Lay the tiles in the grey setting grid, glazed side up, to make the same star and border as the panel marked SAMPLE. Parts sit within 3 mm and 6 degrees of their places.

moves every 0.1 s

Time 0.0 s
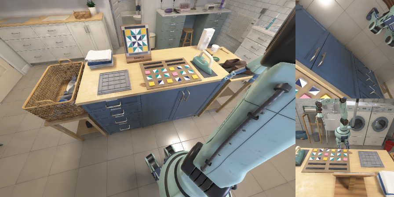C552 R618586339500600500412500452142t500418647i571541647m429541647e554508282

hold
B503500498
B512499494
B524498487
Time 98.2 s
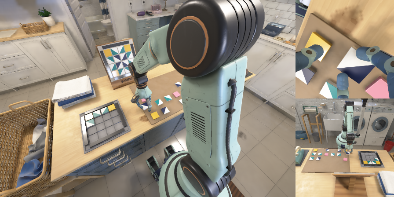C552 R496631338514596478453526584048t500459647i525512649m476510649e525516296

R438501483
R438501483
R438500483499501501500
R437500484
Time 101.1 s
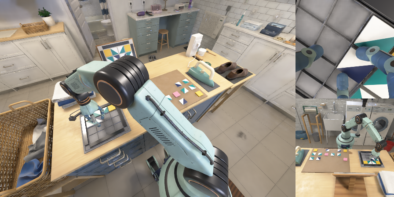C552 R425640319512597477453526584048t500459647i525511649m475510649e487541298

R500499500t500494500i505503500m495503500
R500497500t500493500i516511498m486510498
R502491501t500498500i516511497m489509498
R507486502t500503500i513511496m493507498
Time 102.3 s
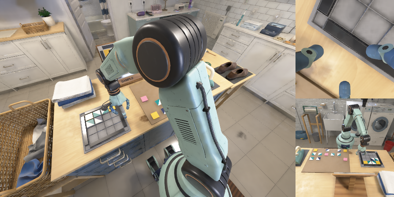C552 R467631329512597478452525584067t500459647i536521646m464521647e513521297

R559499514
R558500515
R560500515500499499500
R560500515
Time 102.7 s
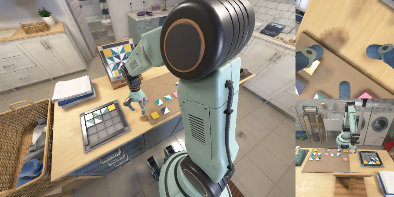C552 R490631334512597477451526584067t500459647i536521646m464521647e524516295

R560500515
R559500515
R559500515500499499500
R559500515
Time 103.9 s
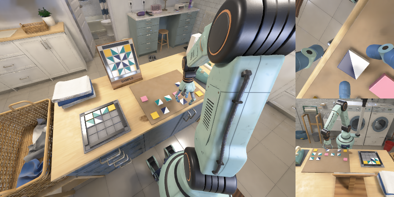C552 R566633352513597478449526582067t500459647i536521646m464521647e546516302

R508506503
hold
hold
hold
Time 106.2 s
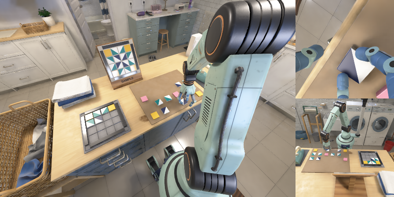C552 R569640353514597478449526582048t500459647i524511649m475511649e547519307

R499494499
R495486498
R478481495
R459481492
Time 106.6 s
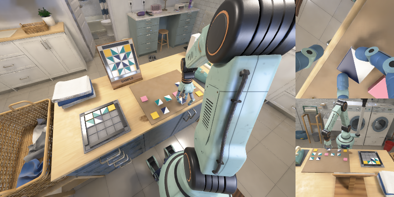C552 R564634352514597478449526582047t500459647i524511649m475511649e545516302

R447488489500501500500
R442496487
R439499487499501501500
R439500486
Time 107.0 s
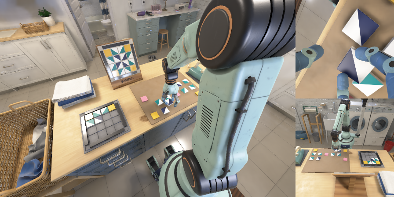C552 R536631346514596478451526583047t500459647i524511650m475511649e538514296

R439500487500501501500
R439501487
R438501487499501501500
R439500487499502501500
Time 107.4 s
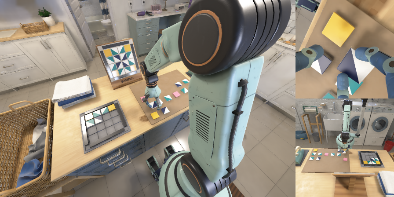C552 R510631341514596478452527583047t500459647i524511650m475511649e530514295

R438500487
R439501487
R440501487
R439501487500501502500
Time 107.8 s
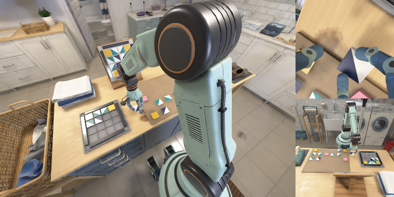C552 R483631335514596478452526584047t500459647i524511649m475511649e521518297

R438501486
R439500486500501501500
R438500487
R439501487500501501500
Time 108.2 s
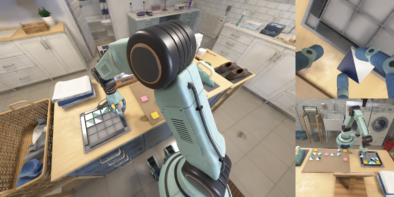C552 R460631330514597478453526584047t500459647i524511649m475511649e508524298

R441502488499502501500
R449503489
R463506492
R478508495
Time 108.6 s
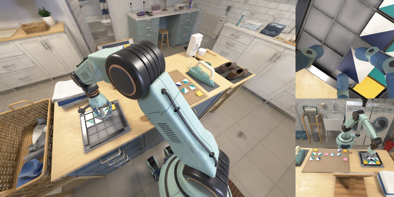C552 R437633325513596477455527585047t500459647i524511649m475511649e496533299

R490505498
hold
hold
R501508500
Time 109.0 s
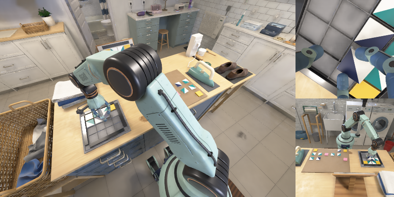C552 R435633325513596477454526585047t500459647i524511649m475511649e494535299

R502515500
R501514500
R500508500
R500504500
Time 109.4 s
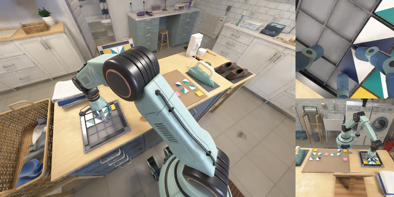C552 R436639325512596477455526585047t500459647i524511649m475511649e493537300

R500503500
R500502500
hold
hold
Ri493499498m507499498
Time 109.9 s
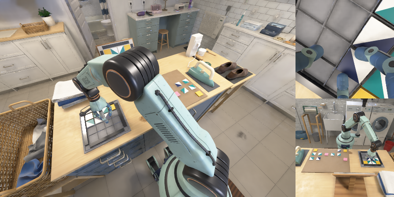C552 R436639325512596477454526585047t500459647i524510649m475511649e492537300

R500500500i500501500m501500500
Rt500498500i502501500m498501500
Rt500495500i504502500m496502500
R500499500t500489500i513509498m487508498
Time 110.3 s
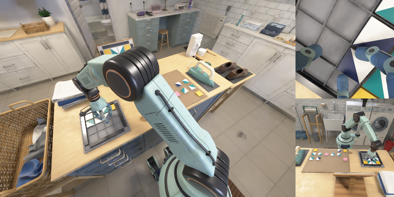C552 R436639325512596477454526585052t500456647i525511649m472512649e493537300

R500497500t500494500i518513497m488509498
R502492500t500501500i516513497m492507498
R507486502t500506500i509508498m498504499
R523483507500499500500t500508500i499500500
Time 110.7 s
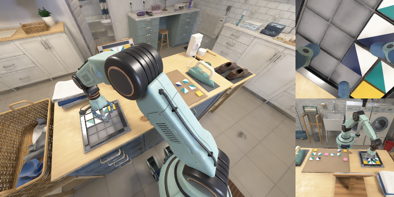C552 R438635325512597477454526585074t500455647i541524646m463520647e495535300

R539484512t500505500i495497500m501501499
R551489516500499500500m501500499
R557495518i497498500
R557499518500499499500
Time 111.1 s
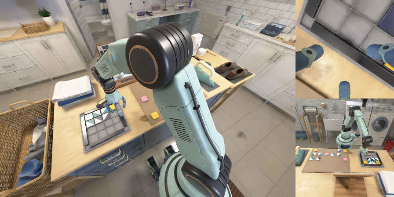C552 R461631332512597477453526584067t500459647i536521646m464520646e507525299

R557500518500499499500
R557500518500499499500
R556500518
R557500518500498499500
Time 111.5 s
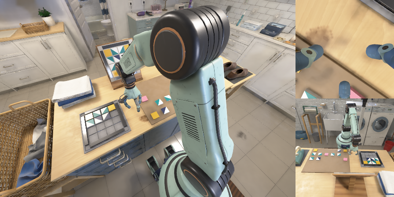C552 R486631340512597477452526584066t500459647i536520646m464520646e519520299

R558500518
R557500518501499499500
R557500517501499499500
R554503516
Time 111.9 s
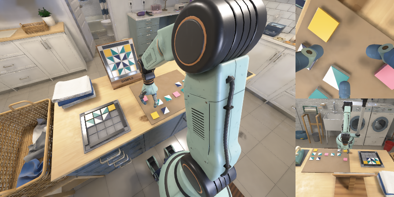C552 R511631347513597478450526583066t500459647i536520646m464520646e528517299

R548505516500499499500
R534508512
R519510506500499499500
R508507502
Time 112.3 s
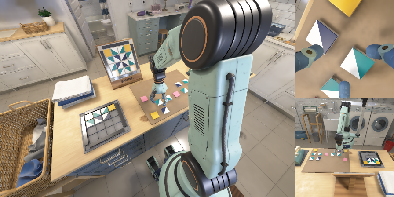C552 R524635351513597478449526582066t500459647i536520646m464520646e532518302

hold
hold
hold
R501507501
R502513502
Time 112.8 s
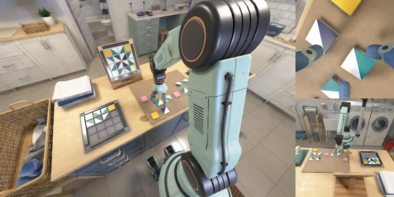C552 R524636351514597478449526582066t500459647i536520646m464520646e532518303

R502512502
R501507501
R500503500
hold
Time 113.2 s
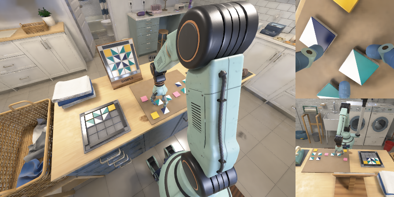C552 R525640352514596478449526582066t500459647i536520646m464520646e532520305

hold
R500500500i490495500m509495500
Ri492496502m508495502
Ri492495502m508495502
Ri491495501m509495501
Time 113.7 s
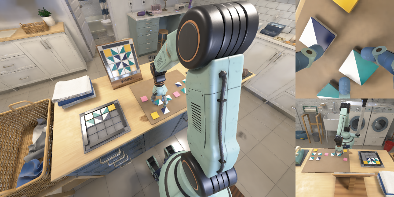C552 R525640352514597478449526582057t500459647i529517647m471517648e532520305

Ri489494499m511494499
Ri488493498m512494498
Ri487494497m514494497
Ri486495496m515495496
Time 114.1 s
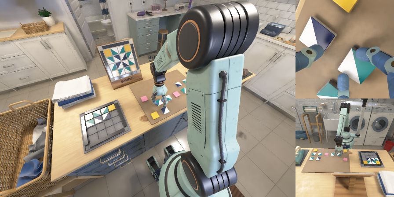C552 R525640352514597478449526582048t500459647i525512649m475512649e532519305

Rm515497496
Ri486498496
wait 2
R498493499
R494486498
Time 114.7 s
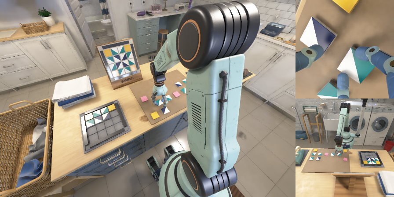C553 R524638351514597478449526582048t500459647i525511649m475511649e532519304

R478481494
R460481489500501500500
R448488486
R442496484500502500500
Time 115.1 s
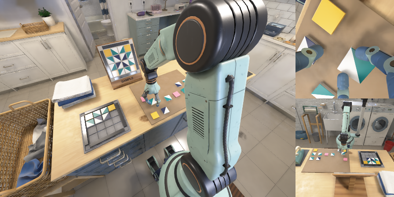C552 R509631348514597478450526583048t500459647i525511649m476511649e528517300

R440500484
R441500484499501501500
R441500483499501501500
R440501483500502501500
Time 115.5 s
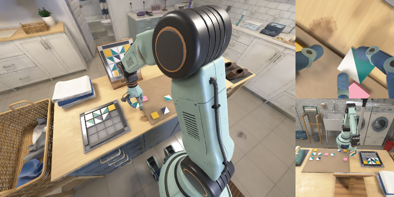C552 R483631340514596478452526584048t500459647i525511649m476511649e518520300

R439501483500502501500
R441501484
R445501485500501501500
R449502486500502501500
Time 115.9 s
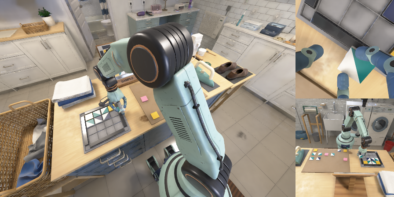C552 R457631333514597478454526585048t500459647i525511649m476511649e506527300

R464505490
R480508495
R491506498
hold
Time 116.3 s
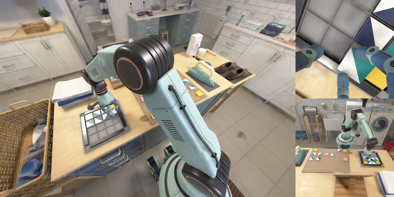C552 R446633331513597477455526585048t500459647i525511649m476511649e500531301

R500500500
hold
R500501500
R502507500500501500500
R503513500
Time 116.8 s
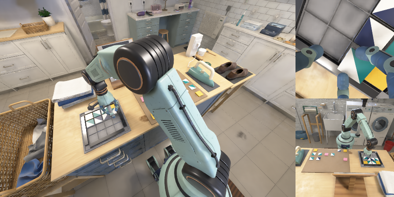C552 R447635330512597477455526585048t500459647i525511649m476511649e500532301

R502512500
R500509500
R500506500
R500503500
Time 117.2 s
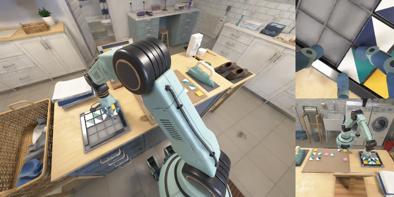C552 R447639330512597477455526586048t500459647i525511649m476511649e499533302

R500501500
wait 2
Ri493499498m507499498
Ri501500500m501500500
Rt500498500i502501500m498501500
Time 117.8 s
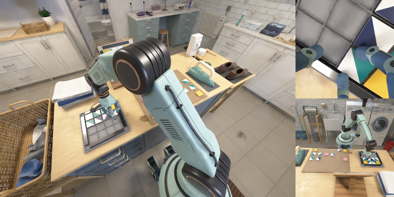C552 R447639330512597477455526586048t500459647i525511649m475511649e499533302

R500499500t500495500i504502500m496502500
Rt500490500i513509498m488508498
R501497500t500495500i512510498m487509498
R503492501t500501500i510509498m490509498
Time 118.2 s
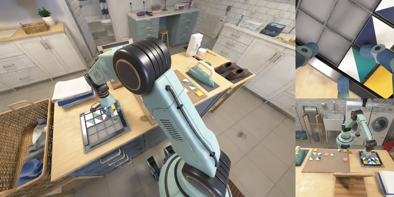C552 R447639330512597477455526586066t500451647i534517648m467516648e499533302

R508486503t500506500i504505499
R525483508500501500500t500507500i500501499m500502499
R542484513i498500500
R554490518499501500500i498499500m502499500
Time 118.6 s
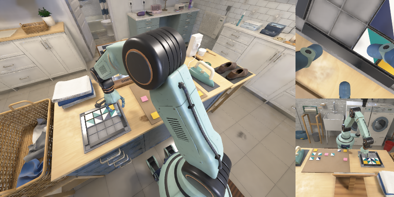C552 R455633333512597477456526586069t500457647i537521647m463521647e507527301

R559496520500502500500
R560499520
R561500520500501499500
R561500520
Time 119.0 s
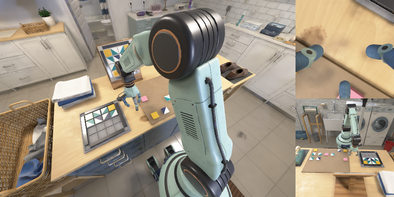C552 R481631341510597477458525587066t500459647i536520647m465521647e520520301

R560500520500501499500
R561500520500502499500
R561501520
R561500520500501499500
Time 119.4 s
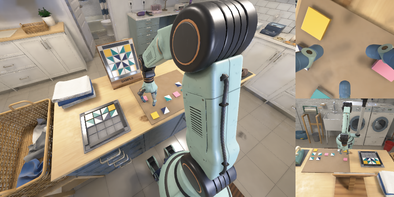C552 R507631350510597476460526588066t500459647i535520647m465520647e529518302

R562500520
R558502519501501499500
R553505518
R536509512
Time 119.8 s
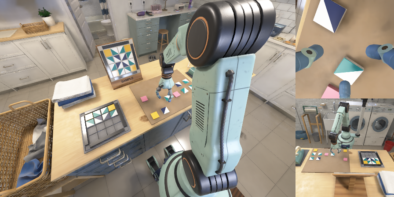C552 R536632359509597476461525589066t500459647i535520647m465520647e537519306

R520511507500500498500
R508507503
hold
hold
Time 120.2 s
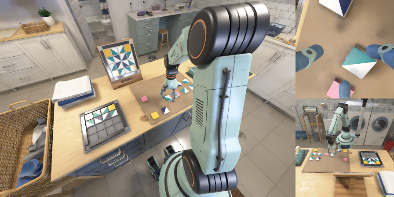C552 R541635360510597476461526589066t500459647i535520647m465520647e538520308

hold
R501507501
R501513501
R501512501
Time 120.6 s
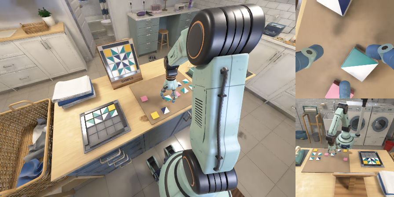C552 R542638361511597476462526589066t500459647i535520647m465520647e538521310

R500508500
hold
hold
hold
Ri491495502m509495502
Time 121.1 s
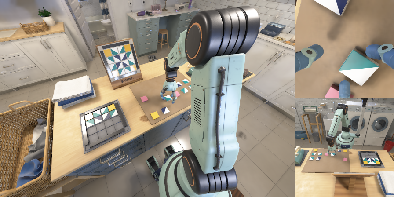C552 R542640361511597476462526589066t500459647i535520647m465520647e538522311

hold
Ri490495501m510494501
Ri488493499m512493499
Ri488493498m513492497
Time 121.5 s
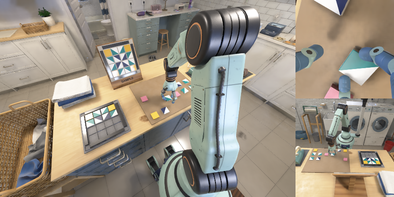C552 R542640361511597476462526589053t500459647i527516649m473515649e538522311

Ri487493497m515492496
Ri484494495m517493494
Rm517496494
Rm517498494
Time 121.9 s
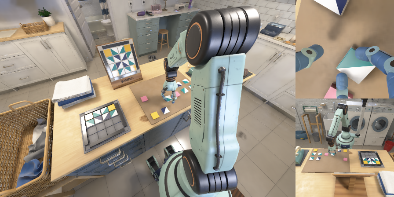C552 R542640361511597476462526589047t500459647i525511649m475509649e538522311

hold
hold
R499493499
R495486498500498500500
R479481491500492500500
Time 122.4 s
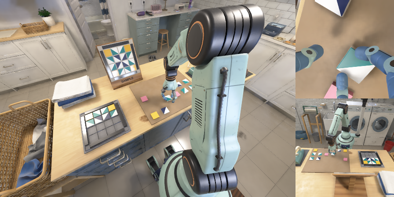C552 R541637360511597477461526588047t500459647i525510649m475509649e538521309

R462480484500486500500
R452487478500482500500
R446495475499479500500
R445499475499478500500
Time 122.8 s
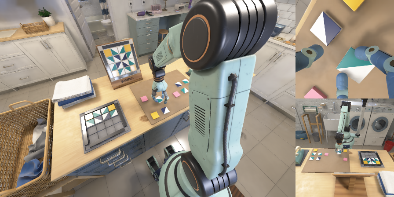C552 R521631352517597480439526575047t500459647i525510649m475509649e531517300

R445500475500479501500
R445500474500479501500
R446500475499479501500
R445501475499479501500
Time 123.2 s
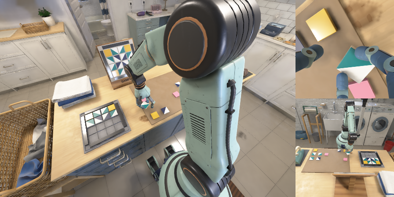C552 R497631341523597487418526551047t500459647i525510649m476509649e523516295

R443501474499478501500
R445500475499479501500
R445501475499479501500
R445501475500479501500
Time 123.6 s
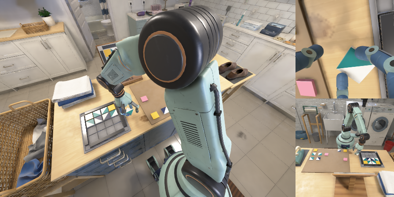C552 R473631330526596494406526521047t500459647i525510649m476510649e513519293

R445500474500478501500
R445500474499478501500
R446501475499479500500
R446501475500479501500
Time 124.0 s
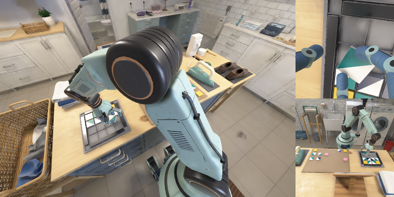C552 R448631319527596503404527489047t500459647i525510649m476510649e499525289

R446501474500479501500
R450501476500480501500
R454502479500482501500
R467505485500487501500
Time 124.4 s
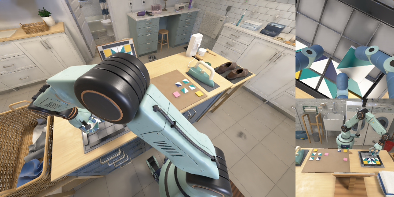C552 R428631310524596510411526463047t500459647i525510649m476510649e486534284

R482507492500493501500
R492505497500497501500
hold
hold
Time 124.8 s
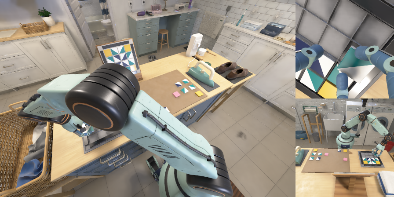C552 R420634306523597512415526454047t500459647i525510649m476510649e483537283

hold
R502507502
R502514503
R502513502
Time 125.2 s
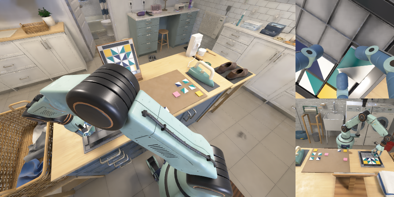C552 R421636307523597512415526455047t500459647i525510649m476510649e482537283

R501509500500499500500
R500506500
hold
R500501500
